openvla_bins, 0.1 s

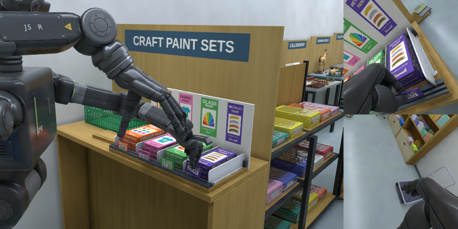R -43 35 668, -2 96 26, 100 0 8, 96, tips 15 -12 123, 21 106 124, 4 106 125, -13 107 122, -28 104 102. L 86 199 1276, -6 93 37, -53 29 -79, 0, tips 15 -41 124, 16 -54 125, 7 -45 63, -10 -43 56, -22 -41 51. Base. Camera 613, 2 -97 -26

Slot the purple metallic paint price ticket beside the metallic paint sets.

128 128 128 128 128 128 255 128 128 128 128 128 128 128 128 128 128 128 128 128 128 128 128 130 128 129 128 128 0 128 128 128 128 128 128 128 128 128 128 128 128 128 128 128 128 128 128
